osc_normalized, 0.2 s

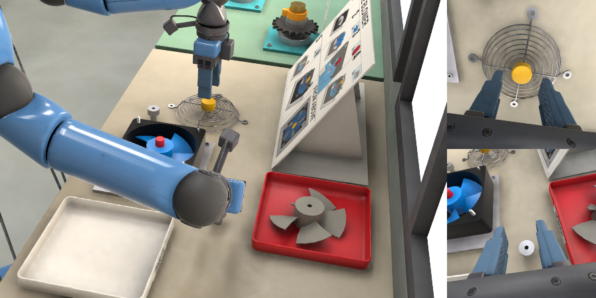R 477 -171 80, 16 81 -57, 98 -19 0, 40. L 453 186 74, 0 0 -100, 29 96 0, 50. Base. Camera 435 -988 746, 4 81 -58, 100 -1 6

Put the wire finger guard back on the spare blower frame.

[-0.005, 0.008, -0.025, -0.461, 0.100, -0.013, 0.08, 0.000, 0.000, 0.000, 0.000, 0.000, 0.000, -0.06, 0.000, 0.000, 0.000]
